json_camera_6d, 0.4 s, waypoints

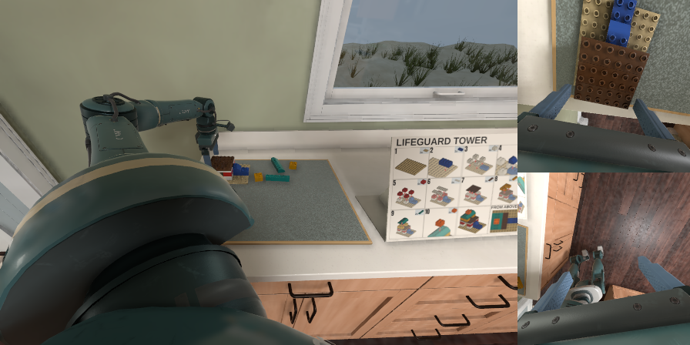R 445 101 -79, 0 80 60, 54 51 -67, 110. L -184 -52 761, 1 80 60, -4 60 -80, 104. Base. Head 57 37. Camera 498, 0 -80 -60
{"right": {"position": [0.445, 0.101, -0.079], "rotation": [0.841, -0.327, 0.431, 0.541, 0.508, -0.670], "gripper": 0.110}, "left": {"position": [-0.184, -0.052, 0.761], "rotation": [0.999, 0.021, -0.037, -0.042, 0.605, -0.795], "gripper": 0.104}, "base": [0.000, 0.000, 0.000], "head": [0.999, 0.648]}

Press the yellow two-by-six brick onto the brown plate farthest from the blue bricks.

{"right": {"position": [0.445, 0.101, -0.079], "rotation": [0.841, -0.327, 0.431, 0.541, 0.508, -0.670], "gripper": 0.110}, "left": {"position": [-0.172, -0.049, 0.713], "rotation": [1.000, -0.008, 0.008, 0.012, 0.605, -0.796], "gripper": 0.065}, "base": [0.000, 0.000, 0.000], "head": [0.999, 0.648]}
